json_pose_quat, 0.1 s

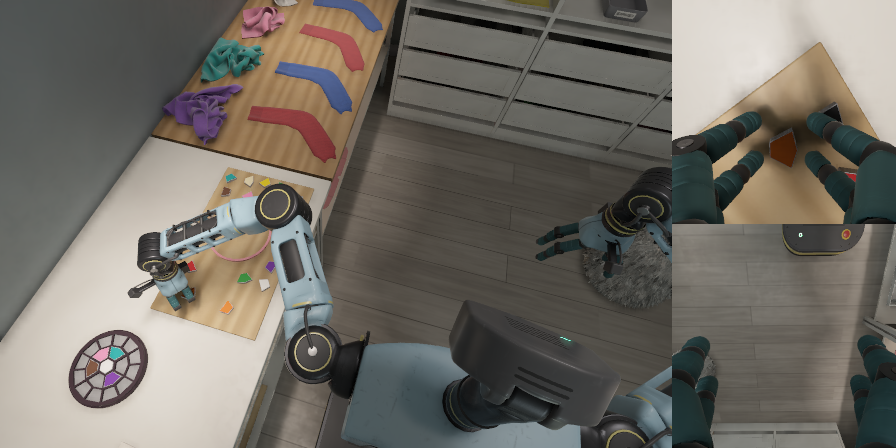R 412 -212 1091, 0 0 -100, 0 100 0, 112, tips 19 -66 131, 19 66 131, -19 66 131, -19 -66 131. L 169 651 825, -9 6 -99, 59 81 0, 34, tips 19 25 131, 19 -25 131, -19 -25 132, -19 26 132. Base. Camera -54 178 1791, 49 12 -86, 28 -96 2
{"right": {"position": [0.412, -0.212, 1.091], "rotation": [0.001, 0.000, -1.000, 0.000], "gripper": 0.112, "thumb": [0.019, -0.066, 0.131], "index": [0.019, 0.066, 0.131], "middle": [-0.019, 0.066, 0.131], "ring": [-0.019, -0.066, 0.131]}, "left": {"position": [0.169, 0.651, 0.825], "rotation": [0.051, -0.310, -0.949, -0.015], "gripper": 0.034, "thumb": [0.019, 0.025, 0.131], "index": [0.019, -0.025, 0.131], "middle": [-0.019, -0.025, 0.132], "ring": [-0.019, 0.026, 0.132]}, "base": [0.000, 0.000, 0.000]}

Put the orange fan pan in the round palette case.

{"left": {"position": [0.169, 0.650, 0.822], "rotation": [0.049, -0.308, -0.950, -0.015], "gripper": 0.033, "thumb": [0.019, 0.023, 0.131], "index": [0.019, -0.023, 0.131], "middle": [-0.019, -0.022, 0.132], "ring": [-0.019, 0.023, 0.132]}}
